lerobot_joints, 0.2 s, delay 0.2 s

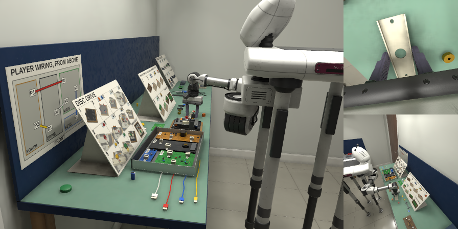R joints 112 100 -84 104 -79 94 -89, 495 -422 833, 1 -1 -100, 99 -14 1, 46. Torso joints 481. Base. Camera 285 1098 1312, 20 -93 -30, -97 -22 2
{"j1.pos": 111.6, "j2.pos": 99.5, "j3.pos": -83.5, "j4.pos": 103.6, "j5.pos": -79.5, "j6.pos": 93.6, "j7.pos": -89.2, "grip.pos": 41, "t1.pos": 481.2, "forward.pos": 0.0, "left.pos": 0.0, "turn_left.pos": 0.0}

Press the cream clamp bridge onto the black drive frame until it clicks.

{"j1.pos": 111.5, "j2.pos": 100.2, "j3.pos": -82.7, "j4.pos": 103.2, "j5.pos": -78.7, "j6.pos": 94.3, "j7.pos": -89.4, "grip.pos": 30, "t1.pos": 481.3, "forward.pos": 0.0, "left.pos": 0.0, "turn_left.pos": 0.0}
